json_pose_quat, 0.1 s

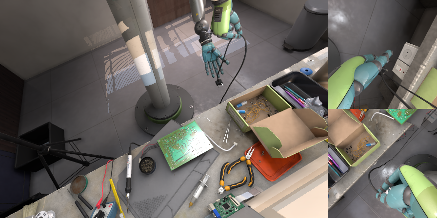R 429 161 792, 33 65 -68, 7 -74 -67, 0, tips 16 42 124, 17 51 126, 7 45 63, -10 43 56, -22 42 51. L 358 181 578, 76 -64 -9, -13 -30 94, 11, tips 69 -88 87, 29 -109 120, 5 -120 126, -18 -109 121, -42 -94 104. Camera 651 -344 1150, -48 25 -84, 68 71 -18
{"right": {"position": [0.429, 0.161, 0.792], "rotation": [0.361, -0.916, 0.030, -0.171], "gripper": 0.000, "thumb": [0.016, 0.042, 0.124], "index": [0.017, 0.051, 0.126], "middle": [0.007, 0.045, 0.063], "ring": [-0.010, 0.043, 0.056], "little": [-0.022, 0.042, 0.051]}, "left": {"position": [0.358, 0.181, 0.578], "rotation": [0.557, 0.712, 0.201, 0.378], "gripper": 0.011, "thumb": [0.069, -0.088, 0.087], "index": [0.029, -0.109, 0.120], "middle": [0.005, -0.120, 0.126], "ring": [-0.018, -0.109, 0.121], "little": [-0.042, -0.094, 0.104]}}

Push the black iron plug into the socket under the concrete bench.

{"right": {"thumb": [0.019, 0.073, 0.109], "index": [0.023, 0.020, 0.108], "ring": [-0.011, 0.042, 0.056]}, "left": {"position": [0.356, 0.178, 0.578], "rotation": [0.550, 0.708, 0.213, 0.387], "gripper": 0.001, "index": [0.027, -0.098, 0.122], "middle": [0.005, -0.108, 0.129], "ring": [-0.016, -0.097, 0.124], "little": [-0.039, -0.085, 0.106]}}
